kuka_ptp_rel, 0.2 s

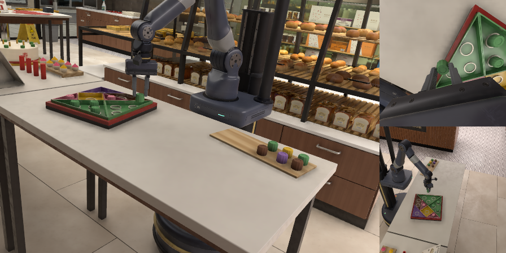R joints 16 31 96 0 53 -70, 453 -110 922, -1 1 -100, 80 -59 -1, 31. Torso joints 491. Base. Camera 1285 745 1269, -75 -55 -36, -62 78 11

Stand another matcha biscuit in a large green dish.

PTP_REL {A1 4.81, A2 3.44, A3 -5.46, A4 -0.04, A5 2.01, A6 -4.79}
GRIP(26.5)
